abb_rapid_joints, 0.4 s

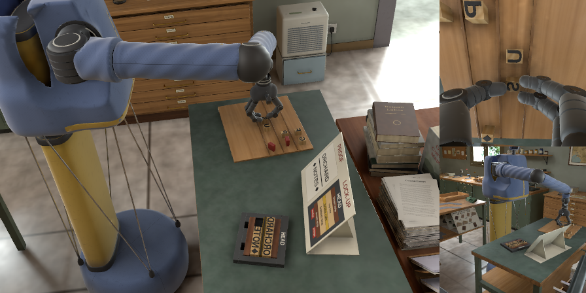R joints 91 13 -111 99 -69 -2 -12, 691 68 29, 0 1 -100, -99 -13 0, 19, tips 0 -21 159, 15 20 160, -15 20 160. Torso joints 795. Camera 592 -1601 1289, -5 77 -64, 100 0 -7
MoveAbsJ [91.5,13.0,-110.9,99.2,-69.3,-2.2,-12.1], vmax, fine, tool0;
g_MoveTo 19.0;
Set_thumb [0.0,-21.5,159.0];
Set_index [15.2,20.2,160.4];
Set_middle [-15.2,19.9,160.4];
Set_torso [794.8];

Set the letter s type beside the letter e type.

MoveAbsJ [91.6,13.0,-110.7,99.4,-69.4,-2.0,-12.0], vmax, fine, tool0;
g_MoveTo 14.8;
Set_thumb [0.0,-19.7,157.1];
Set_index [15.2,17.7,158.7];
Set_middle [-15.2,17.6,158.5];
